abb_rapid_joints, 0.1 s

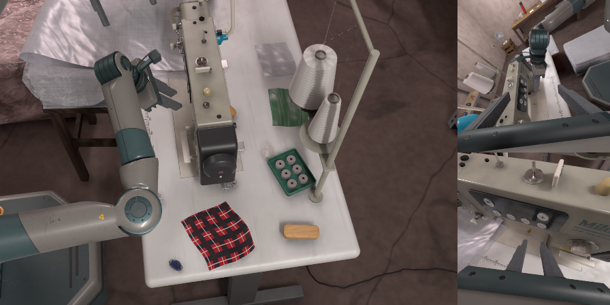R joints 82 -1 -72 101 -128 99 81, 612 171 887, 52 20 -83, 21 -97 -11, 34. L joints 78 74 -41 109 126 -79 125, 523 322 1083, 29 -75 -60, -92 -4 -39, 128. Torso joints 526. Camera 597 -678 2053, 10 49 -87, 99 -16 3
T_ROB_R: MoveAbsJ [82.5,-0.6,-71.8,101.0,-128.0,99.4,81.1], vmax, fine, tool0;
T_ROB_R: g_MoveTo 34.2;
T_ROB_L: MoveAbsJ [78.4,74.2,-41.3,108.8,125.9,-79.0,124.6], vmax, fine, tool0;
T_ROB_L: g_MoveTo 128.0;
Set_torso [525.5];

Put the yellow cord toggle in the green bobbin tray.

T_ROB_R: MoveAbsJ [84.7,-7.6,-81.5,92.2,-134.8,98.7,89.6], vmax, fine, tool0;
T_ROB_L: MoveAbsJ [78.1,74.4,-41.3,109.0,125.9,-78.7,124.4], vmax, fine, tool0;
Set_torso [527.6];
